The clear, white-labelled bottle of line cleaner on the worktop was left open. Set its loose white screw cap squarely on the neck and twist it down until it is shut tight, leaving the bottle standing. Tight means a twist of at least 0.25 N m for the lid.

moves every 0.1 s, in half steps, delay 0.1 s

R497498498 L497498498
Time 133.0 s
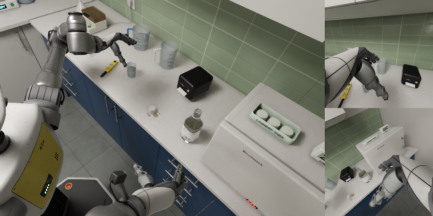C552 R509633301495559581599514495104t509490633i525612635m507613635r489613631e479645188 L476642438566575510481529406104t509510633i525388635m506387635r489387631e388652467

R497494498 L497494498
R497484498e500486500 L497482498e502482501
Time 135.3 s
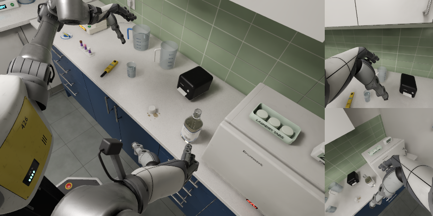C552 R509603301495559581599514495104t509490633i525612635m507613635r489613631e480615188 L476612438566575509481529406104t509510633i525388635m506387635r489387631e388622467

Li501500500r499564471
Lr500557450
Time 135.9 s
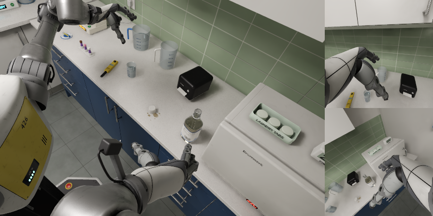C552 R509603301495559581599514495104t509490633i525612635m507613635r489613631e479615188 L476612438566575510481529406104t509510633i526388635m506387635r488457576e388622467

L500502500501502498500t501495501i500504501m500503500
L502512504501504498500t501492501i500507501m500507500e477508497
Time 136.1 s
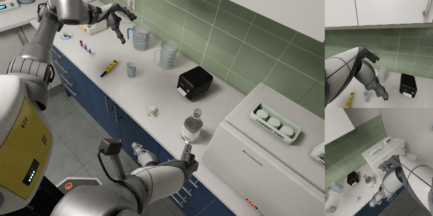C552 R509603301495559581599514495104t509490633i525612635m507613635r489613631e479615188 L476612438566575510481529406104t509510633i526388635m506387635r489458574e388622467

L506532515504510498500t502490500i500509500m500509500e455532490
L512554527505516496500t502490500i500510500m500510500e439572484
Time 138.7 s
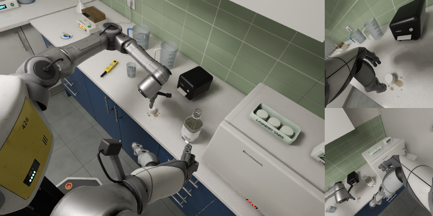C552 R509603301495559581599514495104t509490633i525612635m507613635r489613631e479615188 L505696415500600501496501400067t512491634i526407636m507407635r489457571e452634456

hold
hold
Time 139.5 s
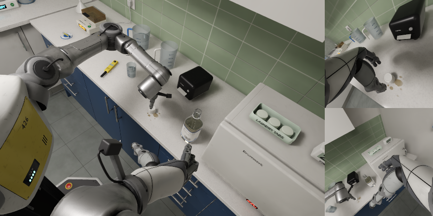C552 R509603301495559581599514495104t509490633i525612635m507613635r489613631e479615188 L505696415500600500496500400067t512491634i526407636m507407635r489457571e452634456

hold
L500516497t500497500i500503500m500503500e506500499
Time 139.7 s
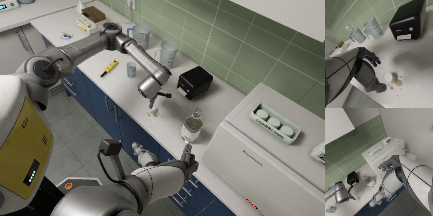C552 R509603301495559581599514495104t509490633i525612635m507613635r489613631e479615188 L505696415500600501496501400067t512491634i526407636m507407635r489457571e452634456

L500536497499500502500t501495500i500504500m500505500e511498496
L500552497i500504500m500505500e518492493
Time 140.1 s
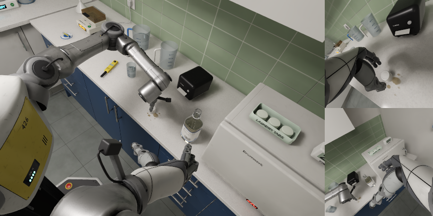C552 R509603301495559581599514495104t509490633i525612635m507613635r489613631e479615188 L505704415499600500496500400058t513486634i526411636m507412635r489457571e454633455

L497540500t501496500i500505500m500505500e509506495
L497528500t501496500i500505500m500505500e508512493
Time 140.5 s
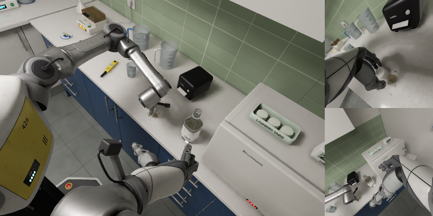C552 R509603301495559581599514495104t509490633i525612635m507613635r489613631e479615188 L505712415499600500496500400046t513481634i526418636m507419635r489457571e456634454

L498500499t501496500i500506500m500505500
Lt501496500i500506500m500505500
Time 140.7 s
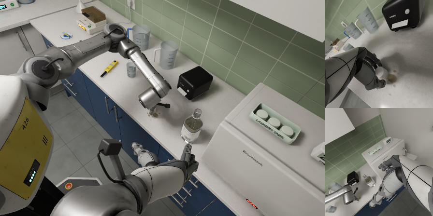C552 R509603301495559581599514495104t509490633i525612635m507613635r489613631e479615188 L505713415499600500496500400040t514479634i526422636m507422635r489457571e456634454

Lt501496500i500506500m500505500
Lt501496500i500506500m500505500
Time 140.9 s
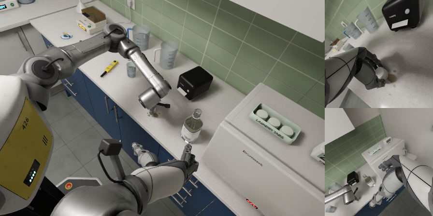C552 R509603301495559581599514495104t509490633i525612635m507613635r489613631e479615188 L505713415499600500496500400035t514476634i526426636m507426635r489457571e456634454

Lt500501500i500501500m500505500
Lt500496499i499503499m500502499
Lt501486497i499506498m500504498r500499498
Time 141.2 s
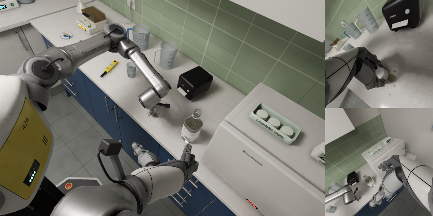C552 R509603301495559581599514495104t509490633i525612635m507613635r489613631e479615188 L505713415500600500496500400033t514477634i526428636m507428636r489457571e456634454

Lt502482496i499507498m500505497r500500497
Lt501484497i499507498r500500497
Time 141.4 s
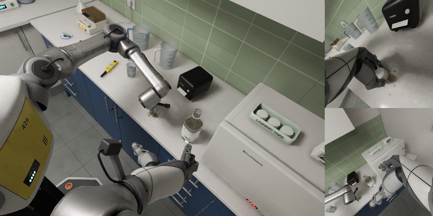C552 R509603301495559581599514495104t509490633i525612635m507613635r489613631e479615188 L505713415500600500496500400031t514476634i525428635m507428635r489457571e456634454

L498496499t501485497i499509498m500507498r500500497
L498482499500498500500t501485497r500500497
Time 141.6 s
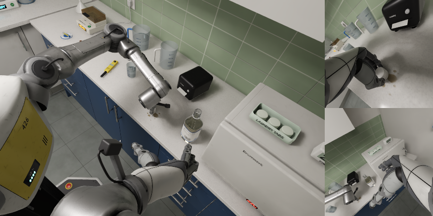C552 R509603301495559581599514495104t509490633i525612635m507613635r489613631e479615188 L505713415499600500496500400030t514475634i526428636m507428635r489457568e456634454

R497500500 L498464499498494499500t501485497r500500497
R498508509501502498500 L500434497500486497500t501485497r500499497e512454497
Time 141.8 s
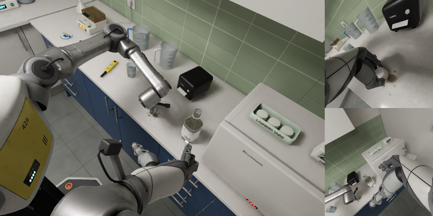C552 R509603301495559581599514495104t509490633i525612635m507613635r489613631e479615188 L505712415499600500496500400030t514475634i526428636m507429635r489457566e456634454

R500518520502506497500 L502408494500478497500t501485497r500499497e525422491
R502536540504512495500 L513394487499472494500t501484496r500499497
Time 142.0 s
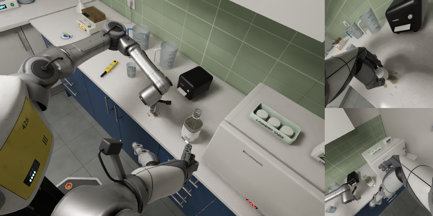C552 R509604302496559581599514495104t509490633i525612635m507613635r489613631e480615188 L506706415500600499501499400030t514475634i526428636m507429635r489456564e456630454

R505554559505516494500 L521394479499468492500t501482496i498510497m499508497e536416477
R510566576505520494500 L528402474497464488500t502479495i498511497m499509497r500499498e539408469
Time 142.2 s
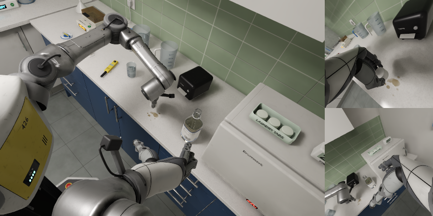C552 R510607306500558582599513491104t509490633i525612635m507613635r489613631e482616191 L507695414503600500510499401030t514475634i526428636m507429635r489455562e458621453

R510574581506522492500 L535406471497462485500t502478495i498512497e541414463
R513578581508524493500 L534412468497462485500t502479495r500498499e534422463
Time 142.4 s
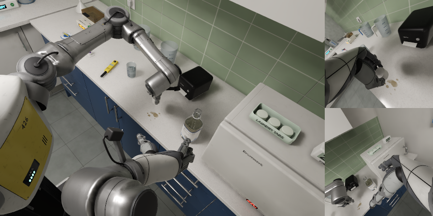C552 R512614313506556582598511485104t509490633i525612635m507613635r489613631e487618197 L510685411508600499523498403030t514475634i526428636m506429635r489455561e462611450

R514576579509524492500 L536410467498464483500t501479494e533422460
R517582576507524491500 L534414466497464485500t501479494m500509496e529424456
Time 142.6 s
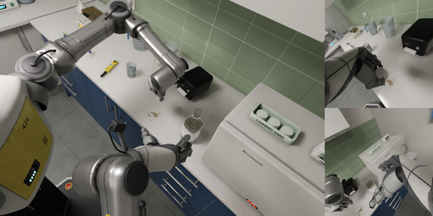C552 R514622322514554583597509478104t509490633i525612635m507613635r489613631e493622206 L514676408513599500536495407029t515474634i526428636m506429635r489454560e465603447

R519582573507524491500 L535416464497462485500t501479494e528426454
R525586570506524492500 L537426463497462488500t501479494e530434448
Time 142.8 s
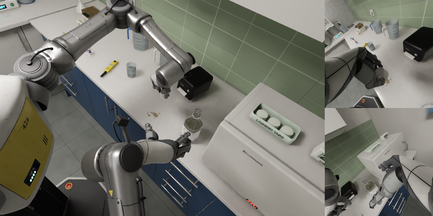C552 R516630330523551583595507470104t509490633i525612635m507613635r489613631e497627216 L518667405519598501547492412029t515474634i526428636m506429635r489453560e468595443

R530586566506524492500 L541436461496462492500t501479495e533444444
R531588564506524492500e510558586 L547450458494462495500t501479495m500509497e538454441
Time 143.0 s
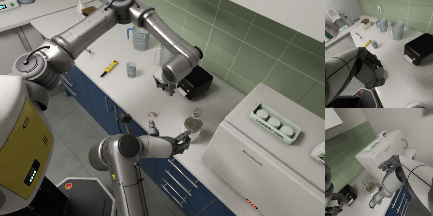C552 R519639338530548582593505463104t509490633i525612635m507613635r489613631e500634226 L522659401524597503558488420029t515474634i526428636m507429635r489453560e470588438

R531590564506524492500e522460586 L547462458492462497500t501479495e538462438
R535592560506524492500e533364604 L547470458491462498500t501479494e541478441
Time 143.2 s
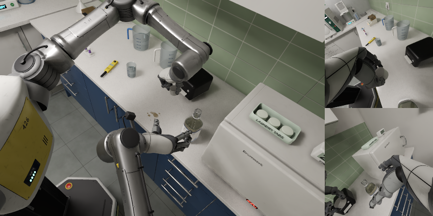C552 R523648345538545581590503456104t509490633i525612635m507613635r489613631e501640234 L528654397525597504569486429029t514474634i526428636m507429635r489453560e474583432

R541590552506524492500e523350627 L547478458490462500500t501479494e542488439
R546588545505524494500e505400638 L549486459489462501500t501479494e545504441
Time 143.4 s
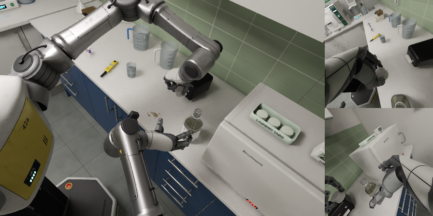C552 R527658352545542579586502449104t509490633i525612635m506613635r489613631e505628245 L533651393525597505578483440029t514474634i526428636m507429635r489453560e478580426

R548586542503522492500e491454632 L551492456488462503500t501479494e547520443
R543576536502520494500e486492616 L553498455488464503500t501479494
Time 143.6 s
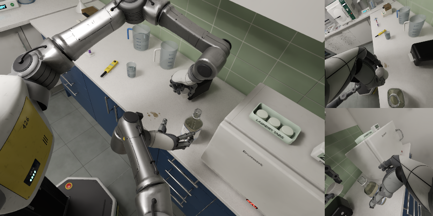C552 R532667357553538576582501442104t509490633i525612635m506613635r489613631e506617259 L538649389523597505586482452029t515474634i526428636m507429635r489453560e482579420

R534564528502516497500e486512587 L550502455489464504500t501479494
R523544520501512498500e489520557 L542500462489468504500t501479494
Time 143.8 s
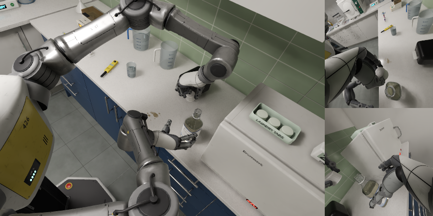C552 R537676361559535573578500437104t509490633i525612635m506613635r489613631e504616271 L544649385521598503592482465029t515474634i526428636m507429635r489453560e487582414

R513526510501508498500e492518534 L533500467490474503500t501479494
R503510502e495510516 L521500479494482501500t501479494
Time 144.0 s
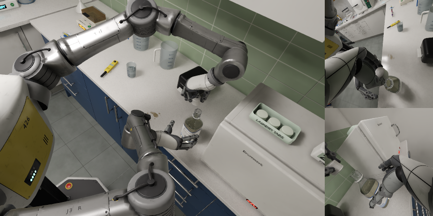C552 R540681364562534571575500434104t509490633i525612635m506613635r489613631e503618277 L549649380518598502596483477029t515474634i526428636m507429635r489453560e491585409

L511500486496490499500t500479494
L503500492t500479495
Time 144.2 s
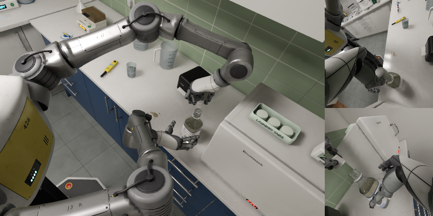C552 R541682364563534570574500433104t509490633i525612635m507613635r489613631e502619279 L552650378517599501597483485029t515474634i526428636m507429635r489453560e493588406

R498496499 Lt500479495
Lt500479495
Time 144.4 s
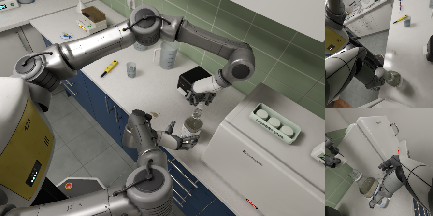C552 R541682364563534570574500433104t509490633i525612635m506613635r489613631e502618280 L553650377517599500598483487029t515474634i526428636m507429635r489453560e493589405

Lt500479494
Lt500479494
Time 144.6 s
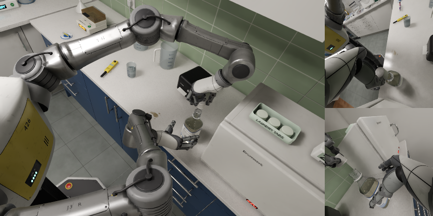C552 R541682364563534570574500433104t509490633i525612635m506613635r489613631e502619280 L553650377517599500598483487029t514474634i526428636m507429635r489453560e493589405

Lt500479494
R498498496 L495498496t500479494
R496496495 L495498496500498500500t500479494
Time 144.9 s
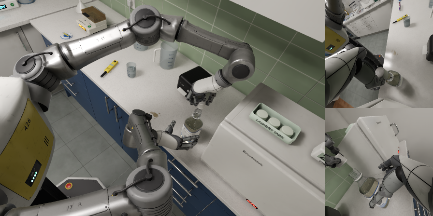C552 R541682364563534570574500433104t509490633i525612635m506613635r489613631e502619280 L553650377517599500598483486029t515474634i526428636m507429635r489453560e493589406

Lt500479494
Lt500479494
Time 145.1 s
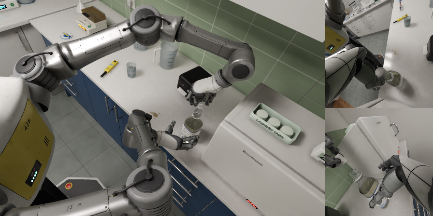C552 R541682364563534570574500433104t509490633i525612635m506613635r489613631e502618279 L553650377517599500598483487029t515474634i526428636m507429635r489453560e493589406

Lt500479495
Lt500479495
R500500500e500496507 L497498498500498500500t500479494
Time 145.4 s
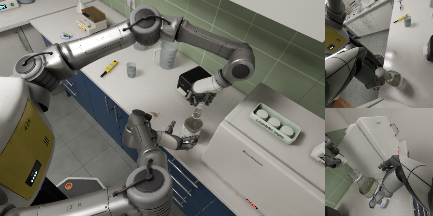C552 R541682364563534570574500433104t509490633i525612635m506613635r489613631e502618279 L553650377517599500598483487029t515474634i526428636m507429635r489453560e493589406

R505502504500502500500e498494516 L497500498500494503500t500479494
R512506514e492496527 L497502498499488504500t500479494
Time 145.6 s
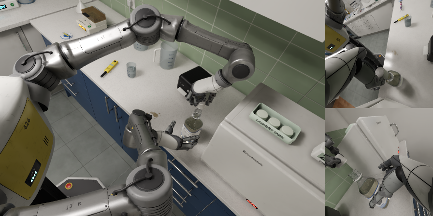C552 R541682364563534569574500433104t509490633i525612635m506613635r489613631e502618280 L553650377517599500598483488029t515474634i526428636m507429635r489453560e493589406

R520512523e493502532 L497506498498480506500t500479494
R530514530 L500506497498472506500t500479494
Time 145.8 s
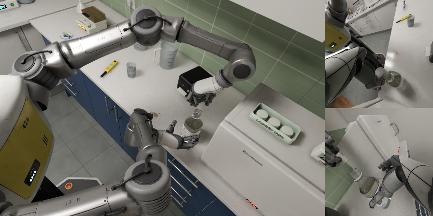C552 R543684366564534569573500432104t509490633i525612635m506613635r489613631e501617283 L553650377515599501599485494029t515474634i526428636m507429635r489453560e494589405

R532514534 L500510497497468508500t500479494
R530514530e489520527 L500510497497466508500t500479494
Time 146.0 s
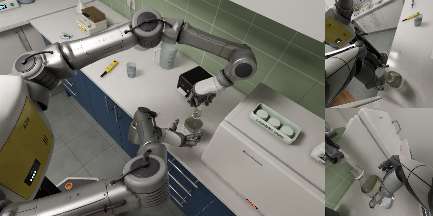C552 R547685370564534569573500432104t509490633i525612635m506613635r489613631e500618286 L553652377512599501599488504029t515474634i526428636m507429635r489453560e495592405

R522510524e487504533 L500508497498466509500t500479494
R514508518e486498535 L500508497498466509500t500479494
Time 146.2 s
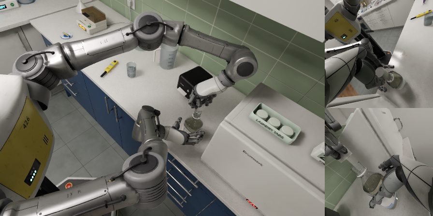C552 R550687373564534569573500432104t509490633i525612635m506613635r489613631e499620289 L553653377509600502598491517029t515474634i526428636m507429635r489453560e495594405

R510504513 L497510498495466509500t500479494
R508500509 L498508499497468508500t499479494
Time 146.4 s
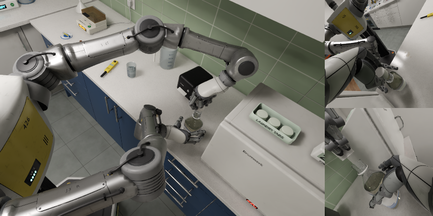C552 R551688375564534569573500432104t509490633i525612635m506613635r489613631e498619292 L553654377505600502596495529029t515474634i526428636m507429635r489453560e496597405

R505502504 L498508499498472506500t499479494
L498506496498480506500t499479494
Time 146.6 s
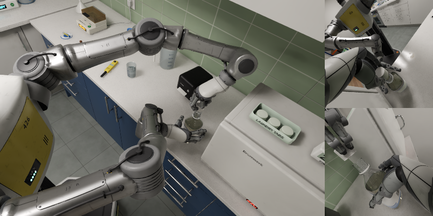C552 R552688376564534569573500432104t509490633i525612635m506613635r489613631e497620294 L553655378502600501592498539029t515474634i526428636m507429635r489453560e496599406

L497504498498486503500t499479494
L495500496499492502500t499479494
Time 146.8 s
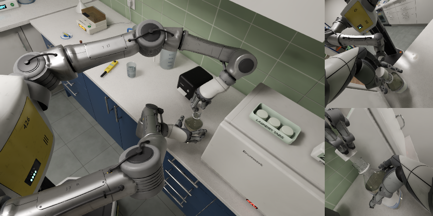C552 R553689376564534569573500432104t509490633i525612635m506613635r489613631e497620294 L554656377500600500589500546029t515474634i526428636m507429635r489453560e497601406

Lt499479494
Lt499479494i499513496
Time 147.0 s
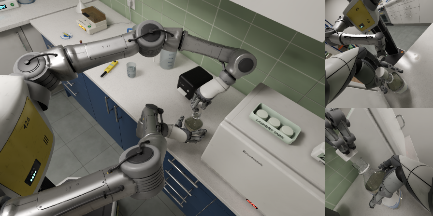C552 R553689376564534569573500432104t509490633i525612635m506613635r489613631e497620294 L553656377499600500588500548029t515474634i526428636m507429635r489453560e496602406

Lt499479494m500508497
Lt499479494
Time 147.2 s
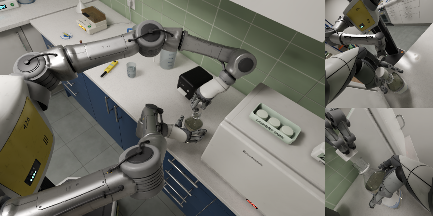C552 R553689376564534569573500432104t509490633i525612635m506613635r489613631e497620294 L553656377499600500588500548029t515474634i526428636m507429635r489453560e497602406

Rt500503501i500497501m500496500r500497500 L497500498500494500500t499479494i498512496
Rt501505501i500495501m500495500r500495500 L497500498500482500500t499479494
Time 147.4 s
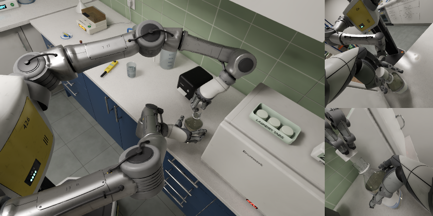C552 R553689376564534569573500432104t509490633i525612635m506613635r489613631e497620294 L553656377499600500588500548029t515474634i527429636m507429635r489453560e497602406

Ri500496500m500495500r500495500 L496500499501468498500t499479494
Rt501504500i500497500m500495500r500495500 L496500499501456498500t499479494
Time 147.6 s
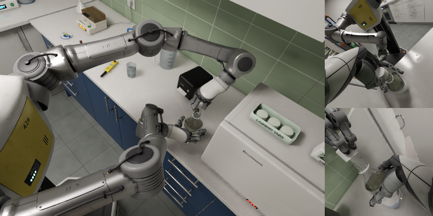C552 R553689376564534569573500432098t509494634i525608636m506609635r489609631e497620294 L554656377499600500584501555029t515474634i527429635m507429635r489453560e496602408

Rt501503500i500497500m500495500r500495500 L494500498498448499500t499479494
Rt501503500i500496500m500495500r500495500 L497500498498446499500t499479494
